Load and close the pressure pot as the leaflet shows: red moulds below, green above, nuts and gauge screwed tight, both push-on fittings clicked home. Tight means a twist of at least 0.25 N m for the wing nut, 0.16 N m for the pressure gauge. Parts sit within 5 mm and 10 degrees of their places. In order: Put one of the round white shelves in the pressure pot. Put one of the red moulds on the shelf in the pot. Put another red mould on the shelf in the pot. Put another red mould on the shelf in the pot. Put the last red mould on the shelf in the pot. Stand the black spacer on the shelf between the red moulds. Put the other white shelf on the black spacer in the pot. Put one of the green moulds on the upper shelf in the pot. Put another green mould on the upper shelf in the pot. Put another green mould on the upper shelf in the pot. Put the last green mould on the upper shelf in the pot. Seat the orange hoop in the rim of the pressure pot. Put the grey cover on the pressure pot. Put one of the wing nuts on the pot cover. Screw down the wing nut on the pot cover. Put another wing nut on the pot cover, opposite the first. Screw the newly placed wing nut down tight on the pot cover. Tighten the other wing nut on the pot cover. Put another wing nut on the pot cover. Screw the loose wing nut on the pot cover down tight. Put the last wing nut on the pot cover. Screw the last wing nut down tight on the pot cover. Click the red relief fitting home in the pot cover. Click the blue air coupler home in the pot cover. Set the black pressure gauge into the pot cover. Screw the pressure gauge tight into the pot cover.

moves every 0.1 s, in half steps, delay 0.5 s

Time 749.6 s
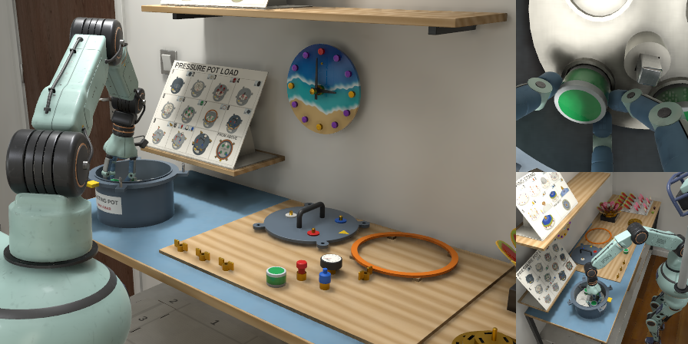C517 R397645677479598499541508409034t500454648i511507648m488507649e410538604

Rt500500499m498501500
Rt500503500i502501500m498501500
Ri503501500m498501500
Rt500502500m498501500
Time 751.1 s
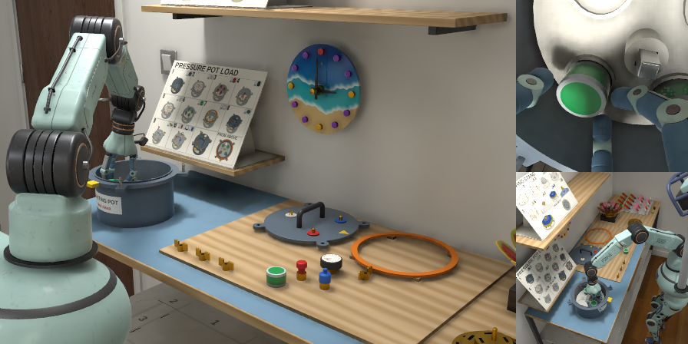C517 R397642677479598499541508409045t500446647i515509647m483510649e410537603

R578506426504456495500
R579514425503454494500
R578514426502450492500
R577514424502448492500
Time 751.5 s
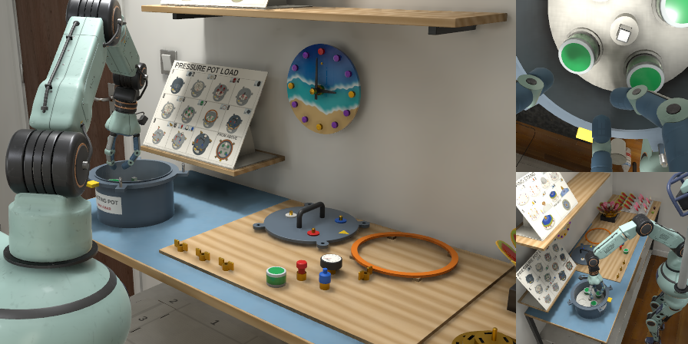C517 R403627671481598498556509418044t500446647i515508646m484509648e412526596

R578514423503446494500
R578514426503446494500
R579514425501444493500
R579514425500444491500
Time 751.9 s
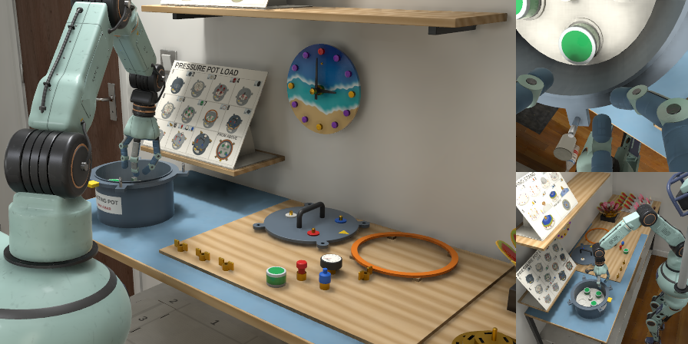C517 R420628655486599497581510442044t500446647i515508646m485509647e418517586

R579514425498442492500
R577514424499442494500
R578514426497442495500
R578514426496444493500
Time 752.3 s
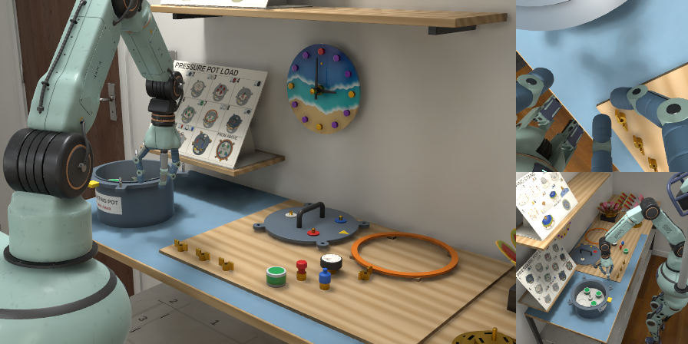C517 R437631638492600496597507479044t500446647i515508646m485509647e424511578

R578514426496442493500
R576512427494444494500
R578512426493446495500
R578514426493448495500
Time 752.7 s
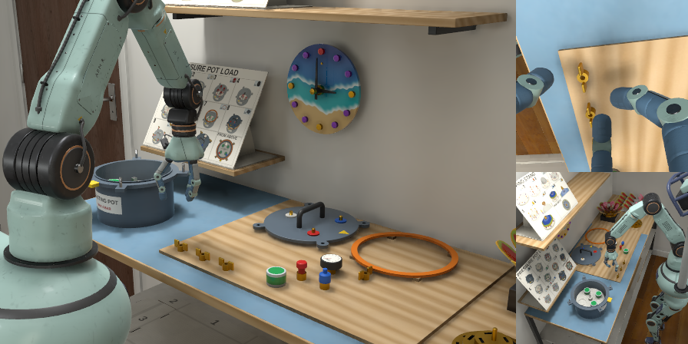C517 R454634621499600494598502522044t500446647i515508646m485509647e430508571

R579514428493450495500
R579514425492450493500
R578514426492452493500
R578516426491454496500
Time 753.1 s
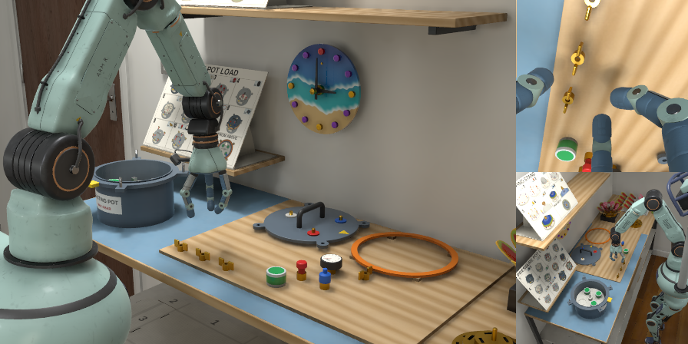C517 R472637605506600492580500560044t500446647i515508646m485509647e436507566

R576520427491458496500
R568530438491464496500
R558538449492470498500
R536538470495480498500
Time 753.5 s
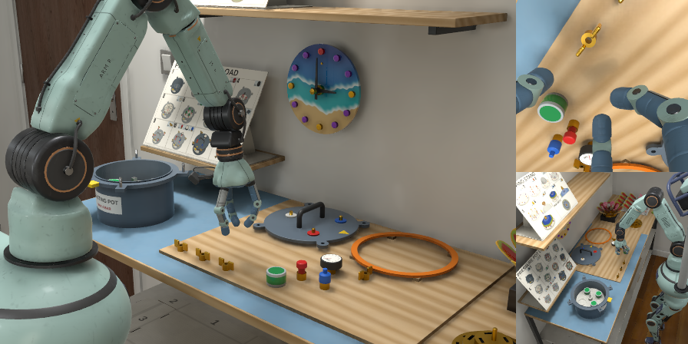C517 R489640589512599491552501586044t500446647i515508646m485509647e443507560

R515532487496488498500
R503516498
hold
hold
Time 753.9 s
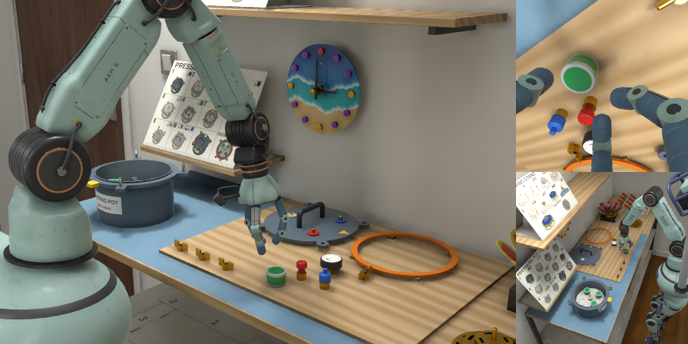C517 R504646574517598490524506597044t500446647i515508646m485509647e452510556

R500500500
R500502500
R501514502500498500500
R502526503
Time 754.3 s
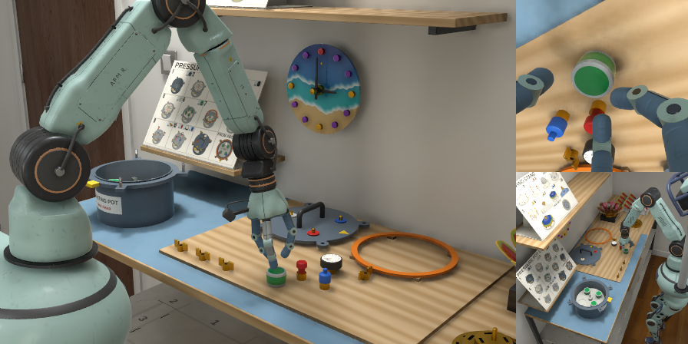C517 R507651571518598489516508598044t500446647i515508646m485509647e458514556

R500534504
R499536503502500499500
R500530500
R500520500
R500510500
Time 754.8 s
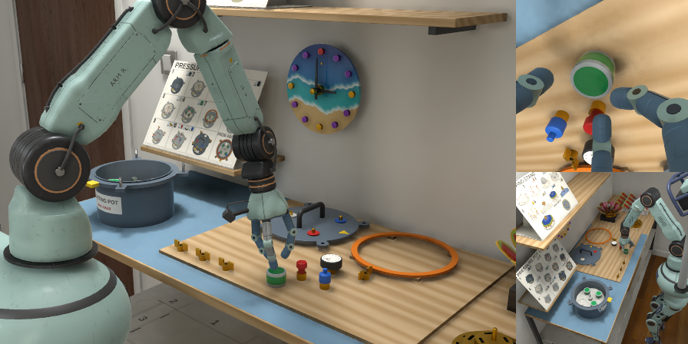C517 R508652571518598489516508598044t500446647i515508646m485509647e459515557

hold
hold
hold
hold
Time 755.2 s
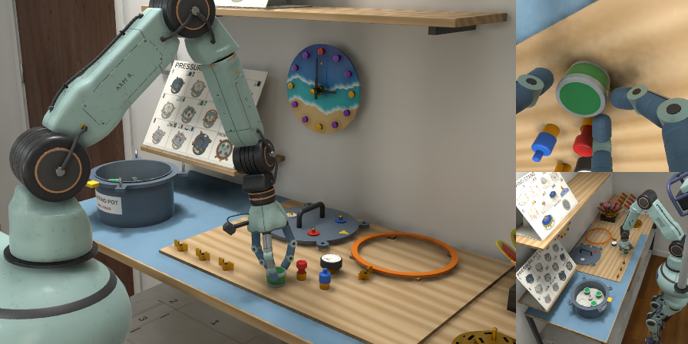C517 R508660571519598490516507598044t500446647i515508646m485509647e462520559

Rt500507499i497499500m502499500
hold
Rt500506500m502499500
Ri498499500m502499500
Ri498499500m502499500
Rt500502500m502499500
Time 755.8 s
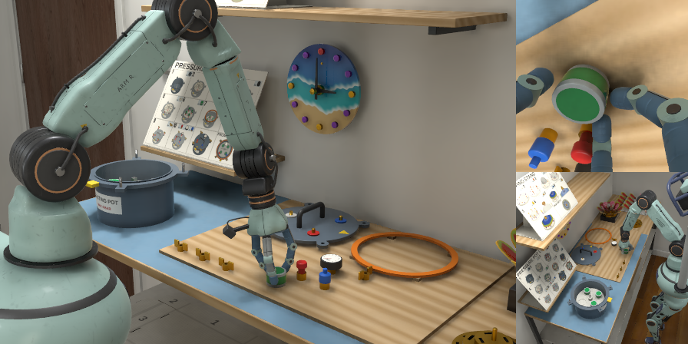C517 R508661571519598490516507599044t500446647i515508646m485509647e463521559

Rt500503500i498498500m502499500
hold
Rt500504500m502498500
Rt500504499i498498500
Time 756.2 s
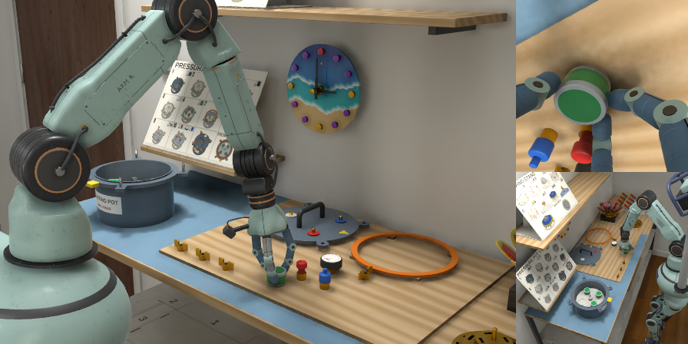C517 R508661571519598490516507599036t500452647i513507647m487508647e463521559

hold
Ri498497500m502498499
R500498500
R500482500498498501500
R498460504498494501500
R487434517499486503500
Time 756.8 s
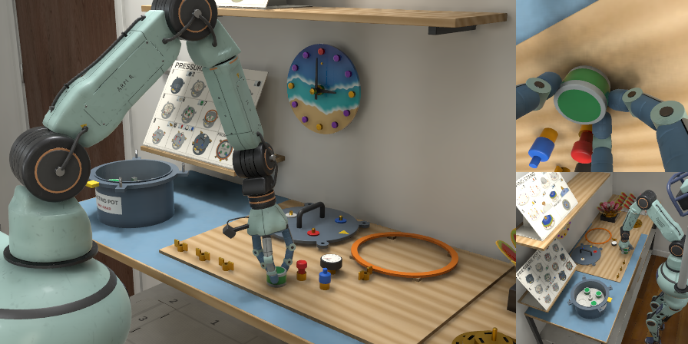C517 R508661571519598490516507599034t500453647i512507647m488507648e463520559

R472418532500478504500
R457424550498472505500
R445438566498468505500
R438456574498466505500
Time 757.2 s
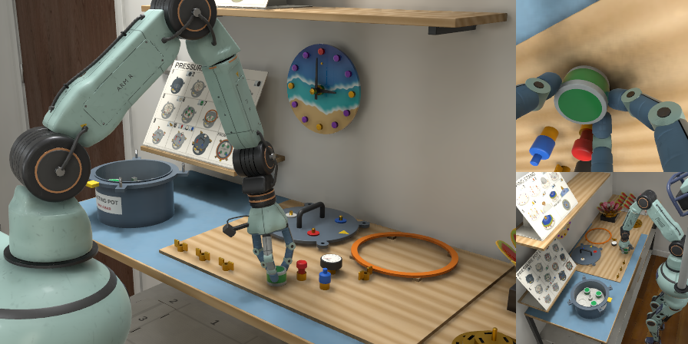C517 R508659571519598489515508599034t500453646i512507648m488507648e462519559

R435468576499466507500
R434476579501464506500
R434482579501462506500
R436486578500462504500
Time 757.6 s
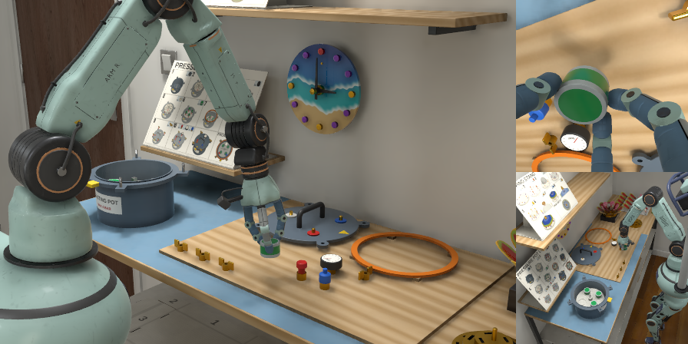C517 R502644578518598492500508600034t500453646i512507649m488507648e451509556

R439488576500464504500
R438488574501464506500
R439488571503464505500
R441488570502462503500
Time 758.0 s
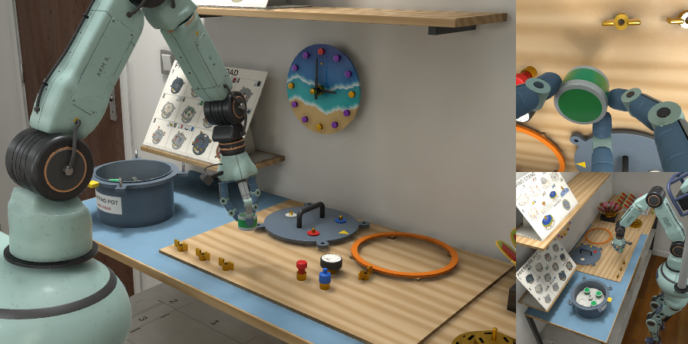C517 R488636595516599496474508596034t500453646i512507649m488507648e441505559

R443488569502462503500
R443488569502464503500
R443488569504464502500
R443488569503464501500
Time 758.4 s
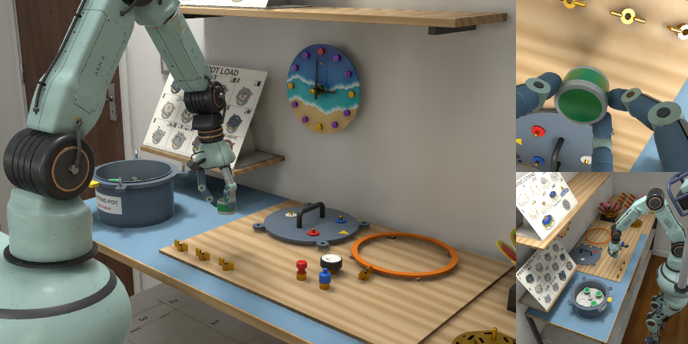C517 R474633611513599500448507585034t500453646i512507649m488507648e434505563

R443488569503462501500
R442488568503462501500
R443488569504464502500
R441488570505464502500
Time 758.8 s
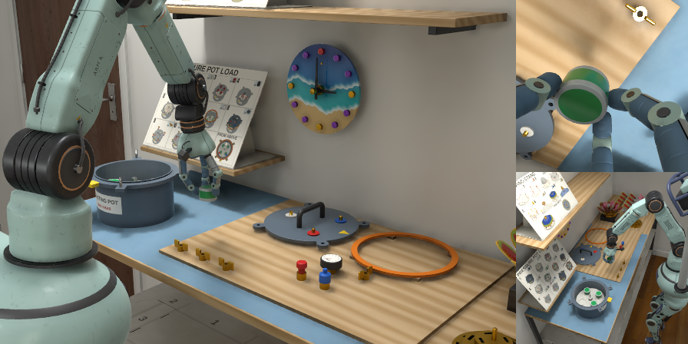C517 R461630627510599504426505567034t500453646i512507649m488507648e429506568

R441488570504464500500
R438486574504464500500
R437486575504462500500
R436486578505462497500
